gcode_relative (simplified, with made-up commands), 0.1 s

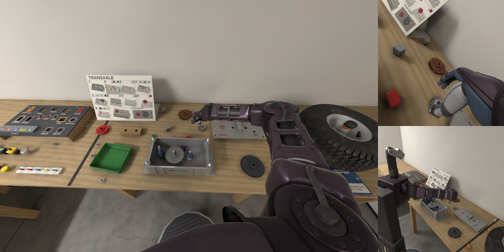R 578 -248 96, 0 1 -100, 100 -3 0, 46, tips 12 10 105, 20 69 106, 6 69 105, -8 34 55, -18 33 50. Base. Head -20 50. Camera 124 -29 671, 60 -22 -77, -34 -94 0

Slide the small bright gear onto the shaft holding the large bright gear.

G91 G1 X5.7 Y-11.2 Z-4.2 A0.1 B-0.6 C-1.4 S45.6
